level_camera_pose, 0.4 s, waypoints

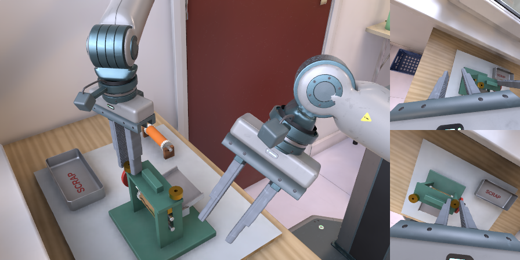R -141 502 592, 0 100 0, -78 0 63, 27. L 34 450 388, -49 86 -12, -78 -37 51, 42. Base. Camera 1428, -1 58 82, 100 1 0
R465626398500600500422500563027 L509613347451586488422463551042 B500500500

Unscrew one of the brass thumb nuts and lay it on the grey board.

R465626398500600500502500600042
